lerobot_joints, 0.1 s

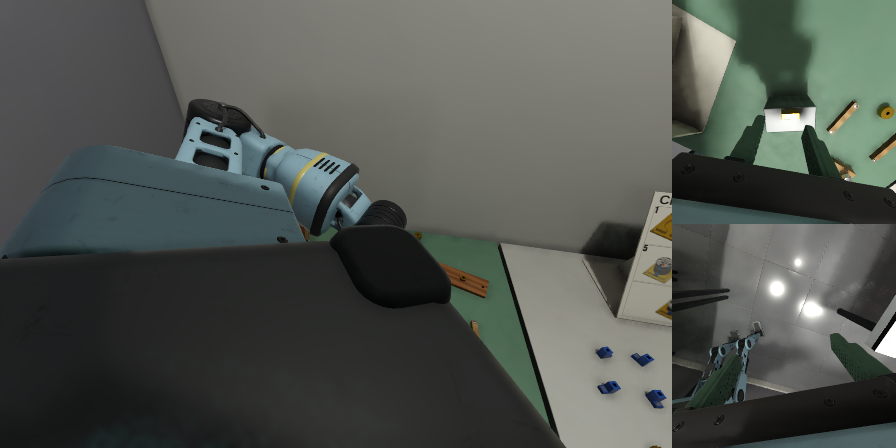R joints 17 116 10 99 118 -98 13, 350 -508 434, 0 0 -100, 0 -100 0, 110. L joints 78 90 -89 136 -110 73 -52, 264 388 112, 0 1 -100, 98 -20 0, 47. Torso joints 491. Base. Head 70 40. Camera 78 80 624, 26 72 -64, 94 -34 0
{"right_j1.pos": 16.7, "right_j2.pos": 116.0, "right_j3.pos": 10.4, "right_j4.pos": 98.9, "right_j5.pos": 118.0, "right_j6.pos": -97.8, "right_j7.pos": 12.8, "right_grip.pos": 100, "left_j1.pos": 77.8, "left_j2.pos": 90.5, "left_j3.pos": -89.4, "left_j4.pos": 136.4, "left_j5.pos": -109.6, "left_j6.pos": 73.0, "left_j7.pos": -52.4, "left_grip.pos": 42, "t1.pos": 490.8, "forward.pos": 0.0, "left.pos": 0.0, "turn_left.pos": 0.0, "pan.pos": 69.9, "tilt.pos": 40.1}

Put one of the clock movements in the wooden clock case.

{"right_j1.pos": 15.8, "right_j2.pos": 116.4, "right_j3.pos": 10.7, "right_j4.pos": 98.4, "right_j5.pos": 118.1, "right_j6.pos": -97.5, "right_j7.pos": 12.5, "right_grip.pos": 100, "left_j1.pos": 77.9, "left_j2.pos": 90.1, "left_j3.pos": -89.3, "left_j4.pos": 136.2, "left_j5.pos": -109.5, "left_j6.pos": 73.2, "left_j7.pos": -52.3, "left_grip.pos": 42, "t1.pos": 490.8, "forward.pos": -17.8, "left.pos": 25.9, "turn_left.pos": -5.0, "pan.pos": 69.9, "tilt.pos": 40.1}
